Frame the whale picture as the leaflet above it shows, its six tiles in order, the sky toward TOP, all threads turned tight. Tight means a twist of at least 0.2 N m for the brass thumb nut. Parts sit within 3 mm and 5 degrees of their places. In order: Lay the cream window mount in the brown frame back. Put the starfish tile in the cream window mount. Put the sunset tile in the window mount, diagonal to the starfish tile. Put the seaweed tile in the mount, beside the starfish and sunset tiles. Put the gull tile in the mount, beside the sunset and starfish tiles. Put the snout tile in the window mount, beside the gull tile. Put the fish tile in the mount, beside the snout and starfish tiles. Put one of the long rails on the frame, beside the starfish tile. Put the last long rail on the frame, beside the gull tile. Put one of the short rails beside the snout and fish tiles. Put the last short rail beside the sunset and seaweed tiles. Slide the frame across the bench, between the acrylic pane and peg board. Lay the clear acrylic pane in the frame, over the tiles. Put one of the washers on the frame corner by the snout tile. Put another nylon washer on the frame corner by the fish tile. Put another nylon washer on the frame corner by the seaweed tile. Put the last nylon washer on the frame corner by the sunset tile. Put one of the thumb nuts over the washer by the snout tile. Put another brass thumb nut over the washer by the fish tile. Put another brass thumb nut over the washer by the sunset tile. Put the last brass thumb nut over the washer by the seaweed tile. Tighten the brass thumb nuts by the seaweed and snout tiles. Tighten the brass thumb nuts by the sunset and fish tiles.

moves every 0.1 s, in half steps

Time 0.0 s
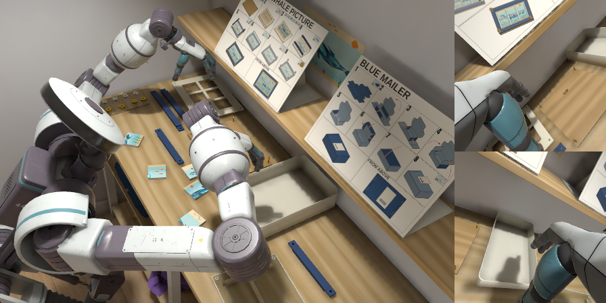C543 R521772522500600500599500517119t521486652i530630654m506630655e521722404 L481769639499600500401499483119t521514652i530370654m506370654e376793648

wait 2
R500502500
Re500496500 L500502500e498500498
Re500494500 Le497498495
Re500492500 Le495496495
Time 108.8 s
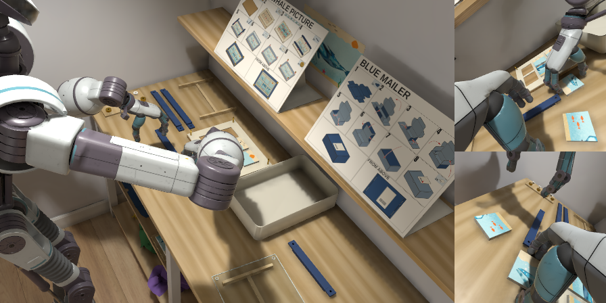C543 R486831574500600499446500584082t521507653i533609655m509609655e504723454 L442804590499600500414499448082t521493653i533391654m509391654e321793617

R509498485
R509500481e502492486
R511500484e502492488
R508498489
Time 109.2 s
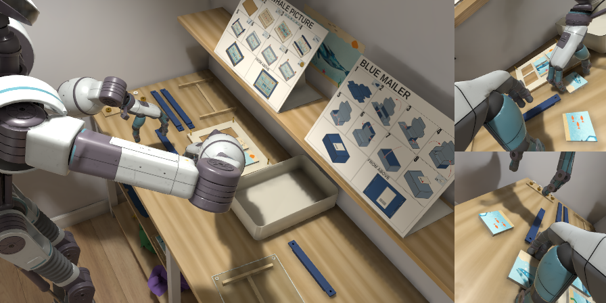C543 R488831571500600500446500584082t521507653i533609655m509609655e504722452 L442804590499600500414499448082t521493653i533391654m509391654e321793617

R503494494
R498490500
R497484506
R494480509
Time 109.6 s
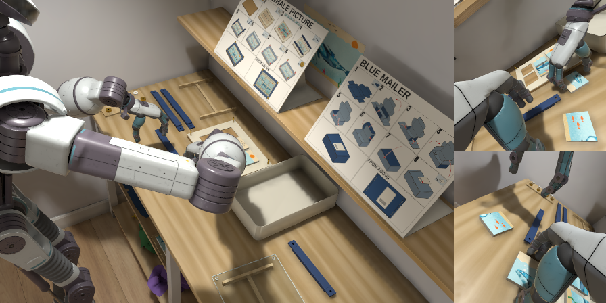C543 R488829571500600500446500584082t521507653i533609655m509609655e505721451 L442804590499600500414499448082t521493653i533391654m509391654e321793617

R494484509502500500500
R494490509
hold
hold
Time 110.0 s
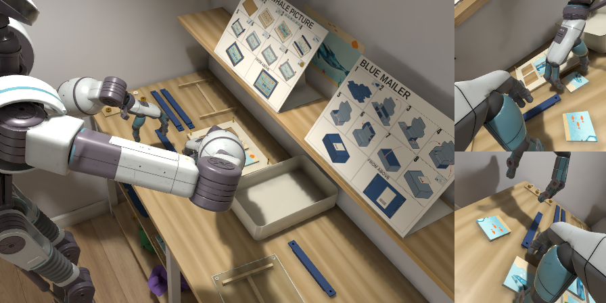C543 R487826572500600500446500584082t521507653i533609655m509609655e505720451 L442804590499600500414499448082t521493653i533391654m509391654e321793617

hold
R502508500
R504516501
R504522499
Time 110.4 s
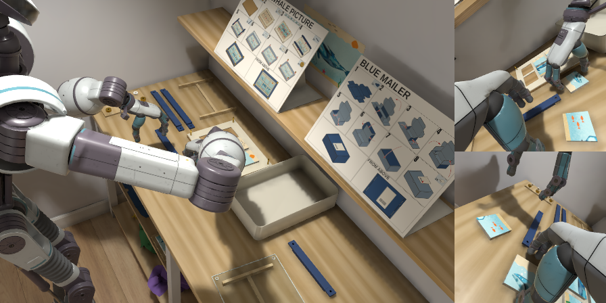C543 R487828573500600500446500584082t521507653i533609655m509609655e505721452 L442804590499600500414499448082t521493653i533391654m509391654e321793617

R502524498500502500500
R500522498
R500516500
hold
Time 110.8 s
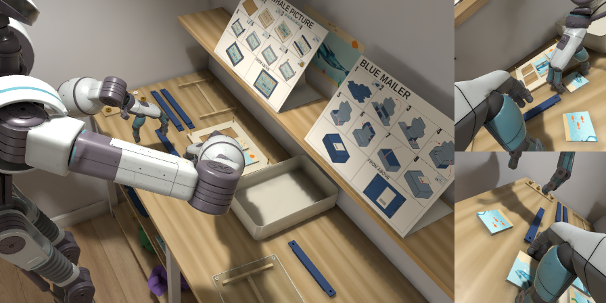C543 R488832572500600500447499585082t521507653i533609655m509609655e504724452 L442804590499600500414499448082t521493653i533391654m509391654e321793617

hold
Rt500502500i500499500m500498500
Rt500505500i500496500m500495500
Rt500505500i500492500m500491500
Rt500505500i500496500m500495500
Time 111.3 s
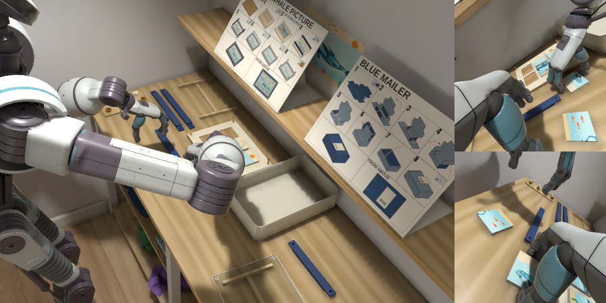C543 R488832572500600500447499585072t521511653i533604655m509603655e504724452 L442804590499600500414499448082t521493653i533391654m509391654e321793617

R500502500t500504500i500496500m500495500
Rt500504500i500496500m500497500
Rt500504500
Rt500505500i500498500m500497499
Rt501518498i499493499m500491498
Rt502531495i499487498m500486496
Rt502535494i499485498m499484496
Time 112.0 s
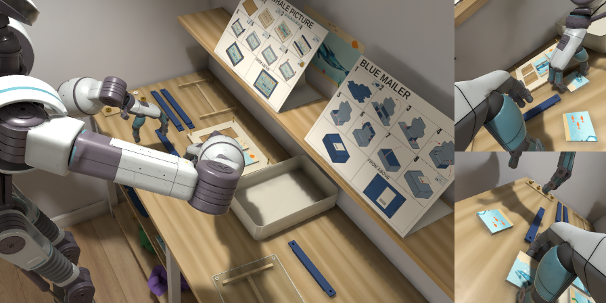C543 R488832572500600500447500585065t521515653i533600654m509600654e504724452 L442804590499600500414499448082t521493653i533391654m509391654e321793617

Rt502532494i499484498m499483496
Rt502528496i499486499m499485498
Rt501524497i499488499m500488498
Rt501520498i500490499m500490498
R500500500t501514499i500493500m500492499
R500496500t500512499i500494500m500493499
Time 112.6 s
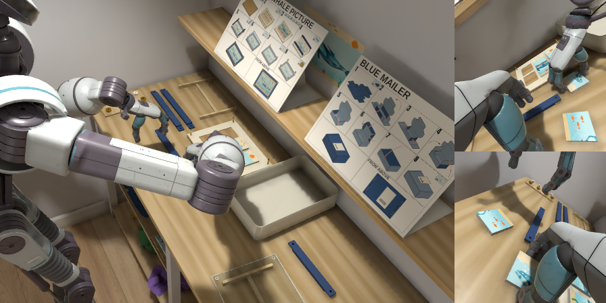C543 R488832572500600500447500585065t521514653i534600655m509599654e504724452 L442804590499600500414499448082t521493653i533391654m509391654e321793617

R500488500t500511499i500495499m500494499e502490498
R502476500t500511499i500495499e505482497
R500468500e505478495
R500470500t501514499i499494500m500493499e503482494
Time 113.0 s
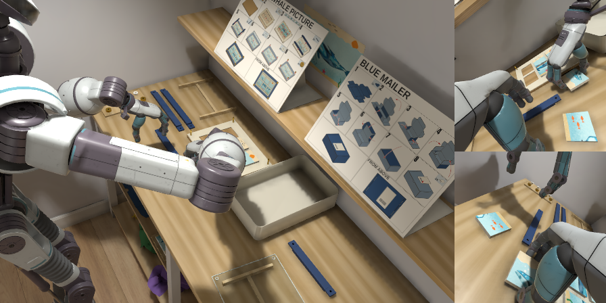C543 R488828572500600500447500585066t521514653i534600654m509600655e505721452 L442804590499600500414499448082t521493653i533391654m509391654e321793617

R500478500t501516499i499493500m500492499e503486496
R500488500500500502500
hold
R500498502t501515499
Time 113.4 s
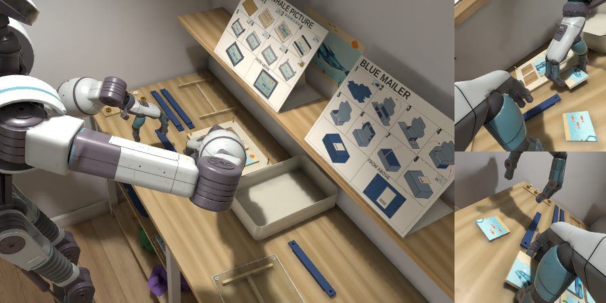C543 R488825572499600500447499585065t521514653i534600655m509600655e505719451 L442804590499600500414499448082t521493653i533391654m509391654e321793617

hold
hold
hold
R505496509500506500500
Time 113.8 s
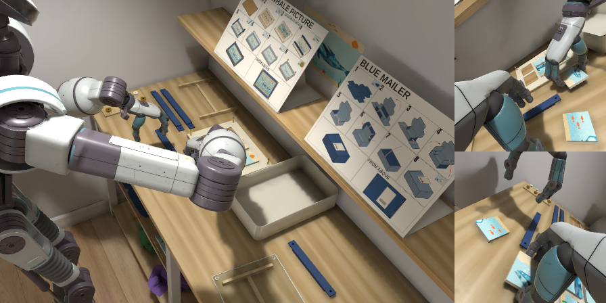C543 R488825573499600500447499585065t522514653i534600655m509600655e505719451 L442804590499600500414499448082t521493653i533391654m509391654e321793617

R511490520502516498500
R518484536502528498500
R522482547502536498500e510456534
R525480553500542498500e511454542
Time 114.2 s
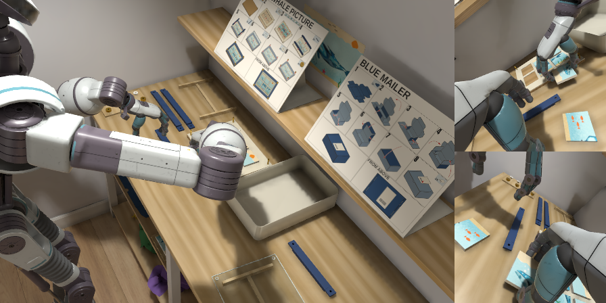C543 R492822581500600502467499594065t522514653i534600655m509600655e506714455 L442804590499600500414499448082t521493653i533391654m509391654e321793617

R527478555501544496500e505482531
R527482557503544496500e496528513
R532484562503548494500e485572505
R537488567503554494500e480590513
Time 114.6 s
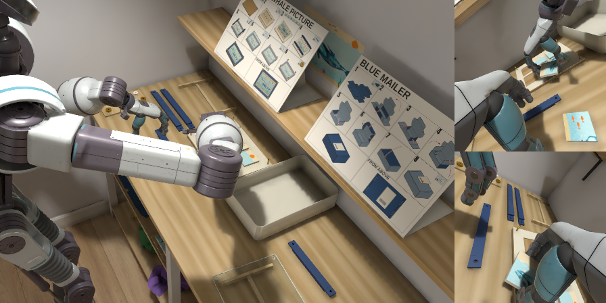C543 R497818592502600501496499600065t522514653i534600655m509600655e506718460 L442804590499600500414499448082t521493653i533391654m509391654e321793617

R540492572503560494500
R543496579501564492500
R542502584502566490500
R540510584500566490500e467558594
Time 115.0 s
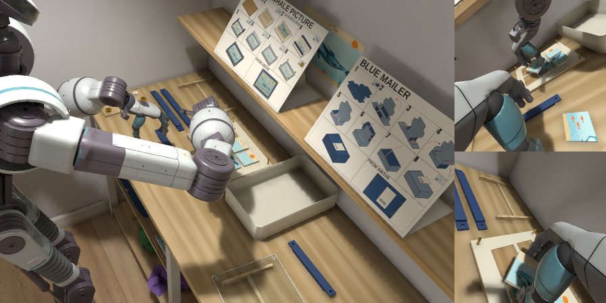C543 R506817608506600500540497592065t522514653i534600655m509600655e501733472 L442804590499600500414499448082t521493653i533391654m509391654e321793617

R541518580499564492500e463548607
R541520578499562492500e456540614
R535524569499556492500e455534610
R528522560499546492500t501514499i500494499m499492498
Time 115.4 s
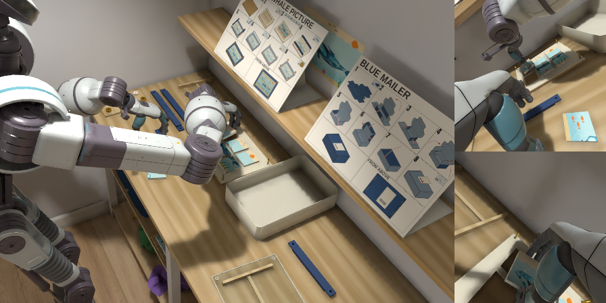C543 R515821626509600496578495562065t522514653i534600655m509600655e493741495 L442804590499600500414499448082t521493653i533391654m509391654e321793617

R521520542497534493500
R516512527497524495500
R510506512499512496500
Rt501516499i499493500
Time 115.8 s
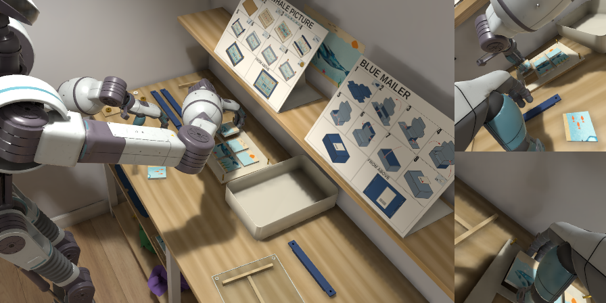C543 R518823631510599493586494550065t522514653i534600654m509599654e487744507 L442804590499600500414499448082t521493653i533391654m509391654e321793617

hold
hold
R498506498
R498512498502500498500
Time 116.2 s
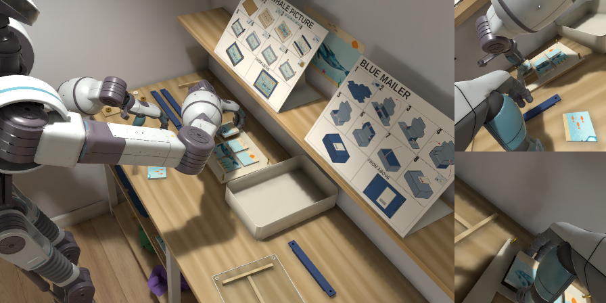C543 R518824631511599494586494550065t522514653i533600655m509599654e487744507 L442804590499600500414499448082t521493653i533391654m509391654e321793617

R498516498
R498516498
R500512498500498500500
R500508500
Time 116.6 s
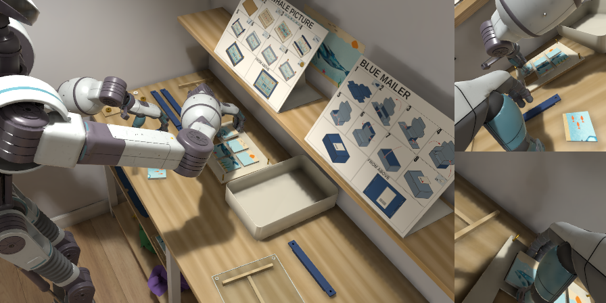C543 R518827630512599495586493551065t522514653i533600655m509599654e486746506 L442804590499600500414499448082t521493653i533391654m509391654e321793617

R498502502
R496500501
R494500501
R494500501
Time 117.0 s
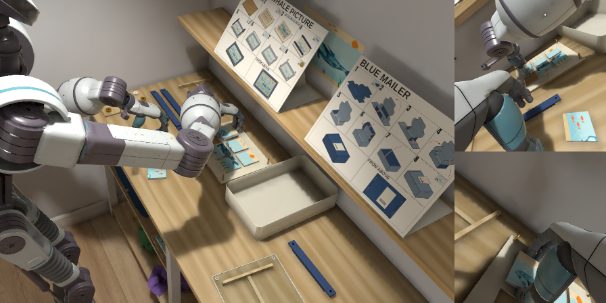C543 R517827631512599495586493551065t522515653i533600655m509600654e486746506 L442804590499600500414499448082t521493653i533391654m509391654e321793617

Rt500516498i500492499
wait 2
Rt500508500i500496500m500495500
Rt500500501i500500501m500499500
Rt500499500i500501500m500501500
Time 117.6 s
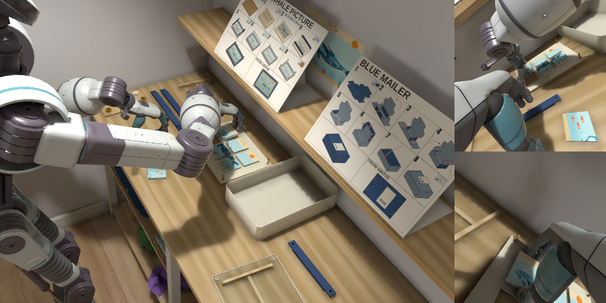C543 R517827631512599495586493551067t522514654i533602655m509601655e486746506 L442804590499600500414499448082t521493653i533391654m509391654e321793617

Rt500499500
Rt500499500i500501500m500501500
Rt500499500
Rt500496500i500504500m500505500
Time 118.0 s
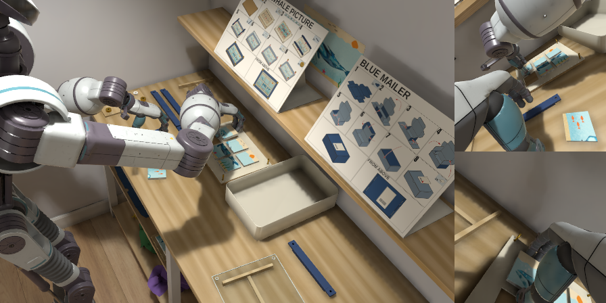C543 R517827631512599495586493551070t522513654i534603655m509602655e486746506 L442804590499600500414499448082t521493653i533391654m509391654e321793617

Ri500504500
hold
R500500500t500499500i500501500
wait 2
R498500500
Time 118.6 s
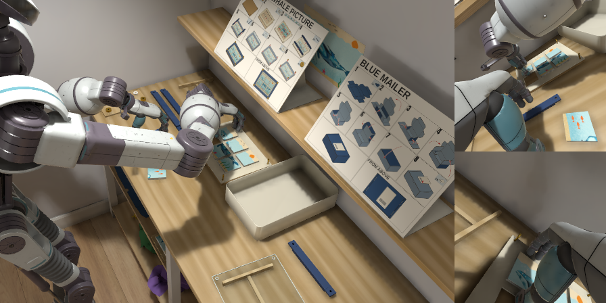C543 R516827631512599495586493551077t522509653i534607655m509607655e486746506 L442804590499600500414499448082t521493653i533391654m509391654e321793617

hold
R498500498
R496500497
R496498497
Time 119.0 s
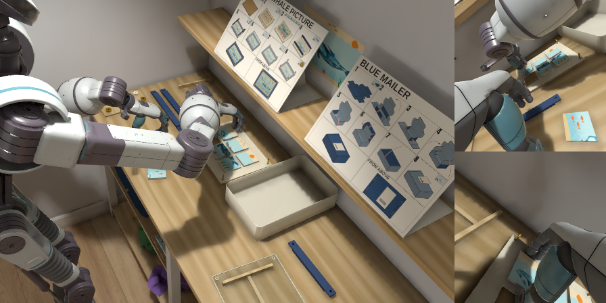C543 R516827630512599495586493551077t522509653i534607655m509607655e486747506 L442804590499600500414499448082t521493653i533391654m509391654e321793617

R498494500
R500482500e508486499
R498462500e513476498
R500450500e515474495
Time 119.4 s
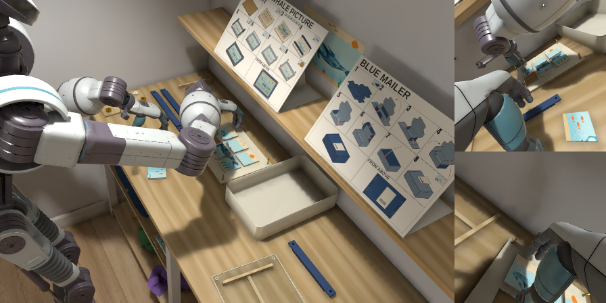C543 R515821630512599495586492551077t522509653i534607655m509607655e487744505 L442804590499600500414499448082t521493653i533391654m509391654e321793617

R500454500
R500470498
hold
hold
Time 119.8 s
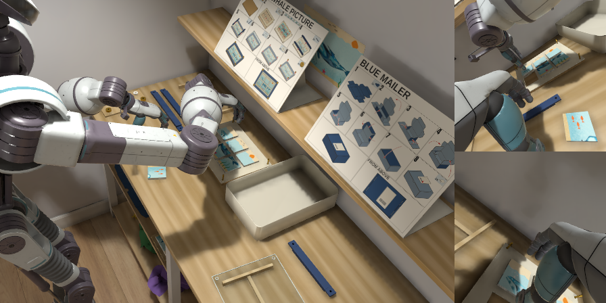C543 R516816630512599495586493551077t522509653i534607655m509607655e489741504 L442804590499600500414499448082t521493653i533391654m509391654e321793617

hold
hold
Le498506489
Le496522463
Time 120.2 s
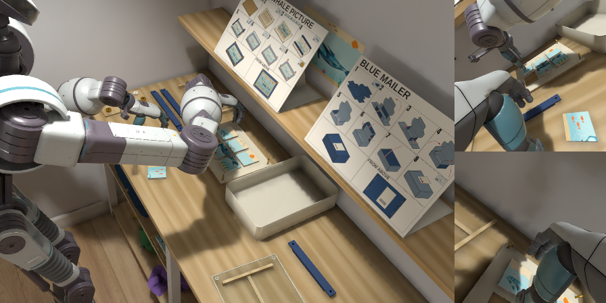C543 R516816630512599495586493551077t522509653i534607655m509607655e489741504 L442804590499600500414499448082t521493653i533391654m509391654e321793616

Le496534438
Le498538429
R500498500 Le501538425
Le501536423
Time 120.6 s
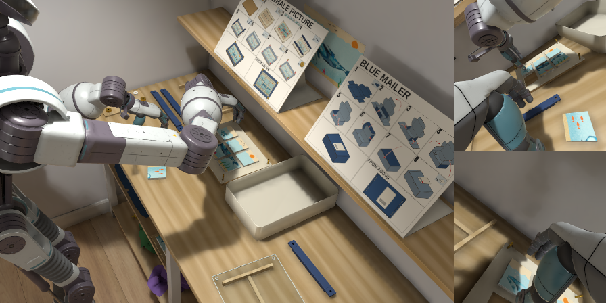C543 R516816630512599495586493551077t522509653i534607655m509607655e489741504 L442804590499600499414499448082t521493653i533391654m509391654e321801602

Le503532421
Le505528422
L500500500e508524430
Le505514458
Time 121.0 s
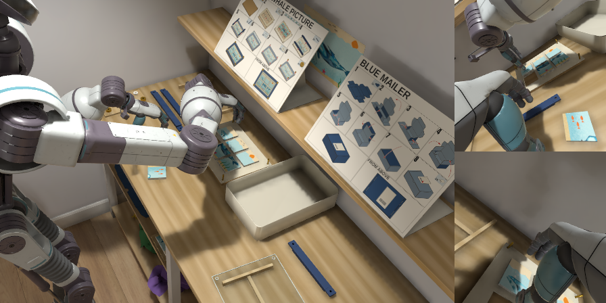C543 R515816630512599495586493551077t522509653i534607655m509607655e489741504 L442804590499600499414499448082t521493653i533391654m509391654e322807586

hold
hold
hold
hold
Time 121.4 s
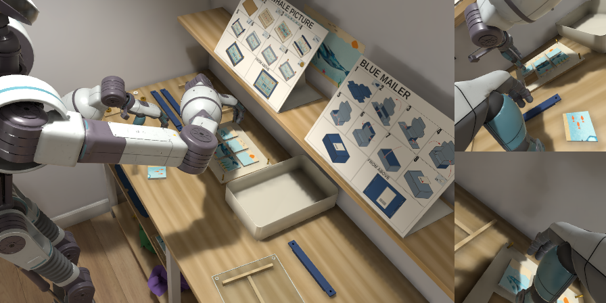C543 R515816630512599495586493551077t522509653i534607655m509607655e489741504 L442804590499600500414499448082t521493653i533391654m509391654e322807584

R501490482500496500500 L506502501500510500500
R501480460500492502500 L515502505500522500500
R502468427501486504500 L525504508500536500500
R501460403501482504500e549474383 L533508510502550498500
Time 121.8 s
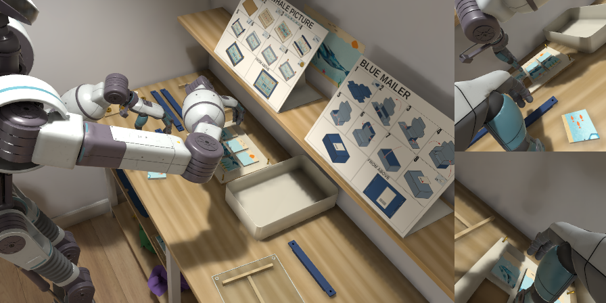C543 R516811620511599496582493557077t522509654i534607655m509607655e493740494 L446805591499600500406499466082t521493653i533391654m509391654e322805590

R502456381501478506500e549466360 L537510508500560498500
R502458372501476508500e538464350 L539512509500566500500
R503462368501474508500e527462346 L537510508498566500500
R501472368501474508500e517460347 L533512506498566500500
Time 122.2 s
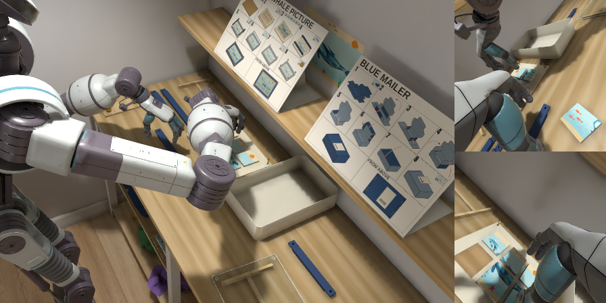C543 R516803593508600499570495571077t522509654i534607655m509607655e502732464 L454807593499600501401499513082t521493653i533391654m509391654e326798608

R501482364501474508500e506462349 L530512503498568498500
R503488365499474508500e493460351 L528512503498568498500
R503496365499472508500e484460357 L524512502498566500500e546466551
R501502366501472508500e475458362 L522512500498566500500e554470542
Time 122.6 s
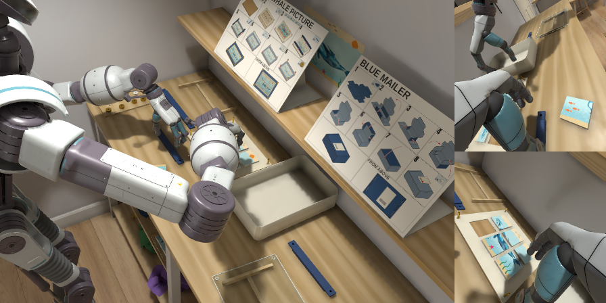C543 R516801565505600500555498584077t522509654i534607655m509607655e500724432 L459810593500600501419500559082t521493653i533391654m509391654e333790622

R500514370498474510500m500499500e471460373 L517514495498568502500e557474534
R502512381499478508500e468462393 L515510495500568500500e564476529
R504510409499484506500 L513512494500566500500
R500512439499488506500 L510514492500566502500
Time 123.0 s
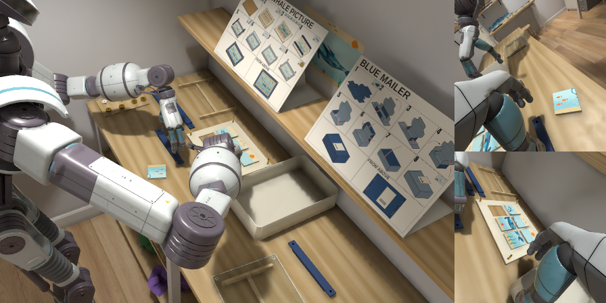C543 R516804543501600500542500591077t522509653i534607655m509606655e494717410 L462813592501600501456500590082t521493653i533391654m509391654e345785628

R501506472 L506512491500566502500
L504512489500568502500
L500514486500568502500
L497512483500566502500
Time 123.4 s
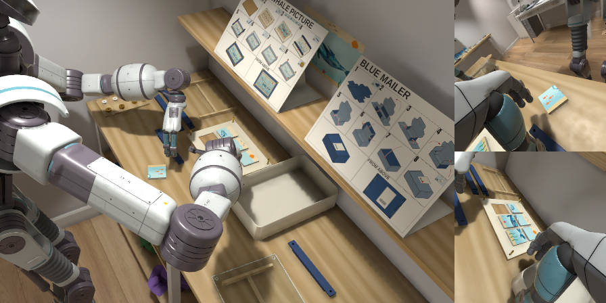C543 R516804541499600500541501591077t522509653i534607655m509606655e493716407 L463816589501600500505500600082t521493653i533391654m509391654e359780631

R500500498500500500500 L494512479500566502500e561472509
L492512478502566502500e562448531
L488510478502566502500e563428545
L484512477502566502500e563422544
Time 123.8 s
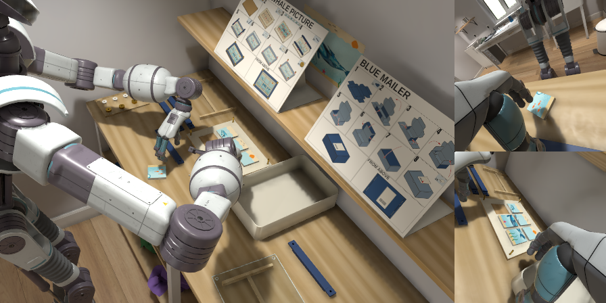C543 R516804541499600500541501591077t522509653i534607655m509606655e493716407 L460818584500600500551500586082t521493653i533391654m509391654e372771636

L480514474500568502500e565424536
L477512472500568502500e566424528
R500500500 L473512469500566502500e567424522
L471512467500564502500e569422514
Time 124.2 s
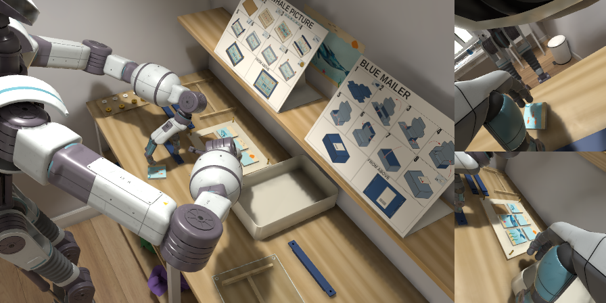C543 R516804541499600500541501591077t522509653i534607655m509606655e493716407 L456820579500600500583500556082t521493653i533391654m509391654e385754642

L469514468502562502500e564434503
L471510471502558502500e559442498
L476508476500544502500e544464493
L484506485500528502500e523486494
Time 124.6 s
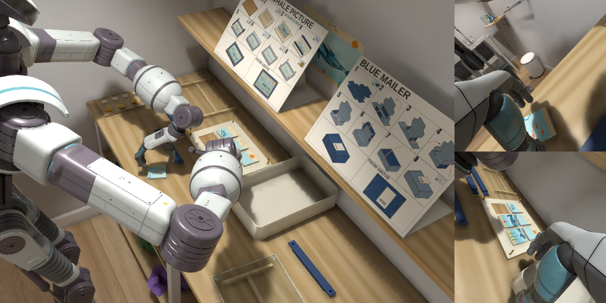C543 R516804541499600499541501591077t522509653i534607655m509606655e493716407 L450823573499600500598501519082t521493653i533391654m509391654e397743642

L491504492500514502500e509498493
hold
hold
hold
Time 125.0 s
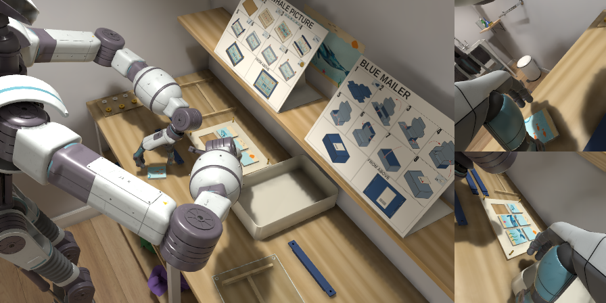C543 R516804541499600500541501591077t522509653i534607655m509606655e493716407 L449823572498600500599502513082t521493653i533391654m509391654e398742642

hold
hold
L500508500
L502518500
R500500500 L502528500
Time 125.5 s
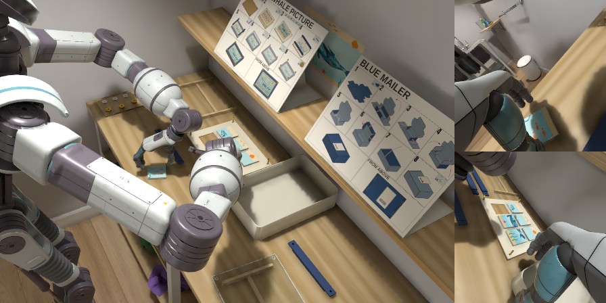C543 R516804541499600500541501591077t522509653i534607655m509606655e493716407 L449825572498600500599502513082t521493653i533391654m509391654e398743641

L502532500500498498500
L500532500
L500526500
L500518500
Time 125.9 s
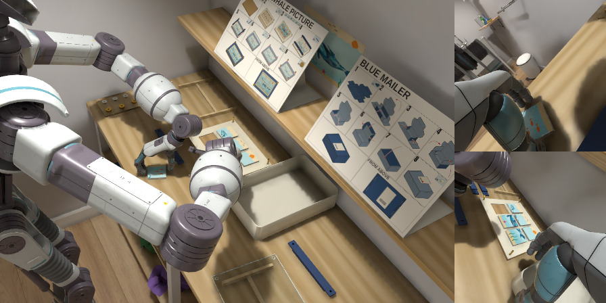C543 R516804541499600500541501591077t522509653i534607655m509606655e493716407 L449831572499600500599501514082t521493653i533391654m509391654e398746640

L500512500
L500506500
hold
Lt500499500i500502500m500502500
Lt500495500i500506500m500505500
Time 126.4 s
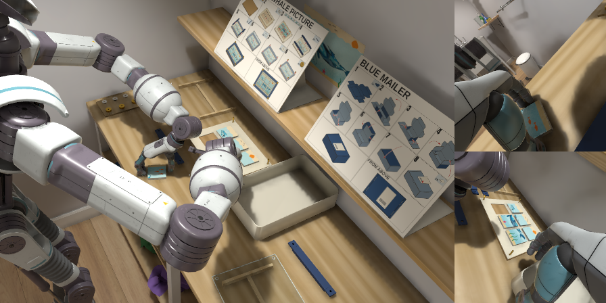C543 R516804541499600500541501591077t522509653i534607655m509606655e493716407 L449833572499600500599501514082t521493653i533391654m509391654e398747639

Lt500492500i500509500m500509500
Lt500491500i500505500m500505500
Lt500497500i500505500m500505500
Lt500501500i500501500m500501500
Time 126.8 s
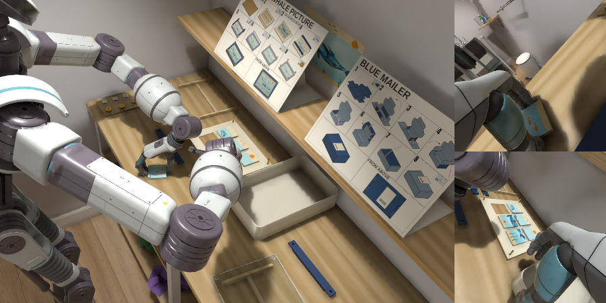C543 R516804541499600500541501591077t522509653i534607655m509606655e493716407 L449833572499600500599501514068t521486653i533398654m509398654e398747639

Lt500495500i500504500m500504500
Lt501487499i500506500m500506499
Lt501482498i500508499m500508498
hold
Lt501482498i499510499m500510498
Lt501482498
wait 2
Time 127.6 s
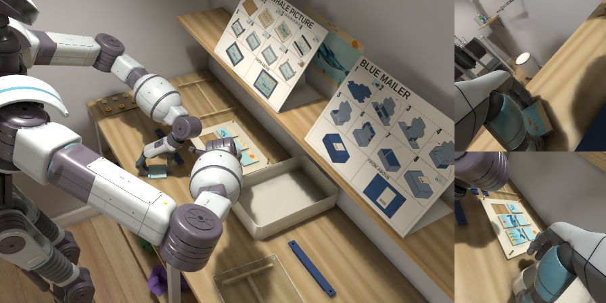C543 R516804541499600500541501591077t522509653i534607655m509606655e493716407 L449833572499600500599501514065t522485653i534400654m509400654e398747639

L500496500
L500488500
L500478500
L500470500
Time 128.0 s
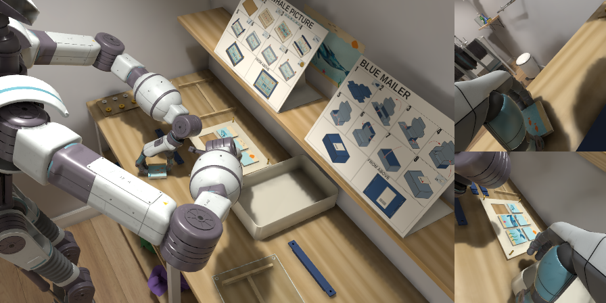C543 R516804541499600500541501591077t522509653i534607655m509606655e493716407 L449831572499600500599501513065t522485653i533400654m509400654e398746640

L500470500
L500476500
L500488500t500483498m499509499
L500496500
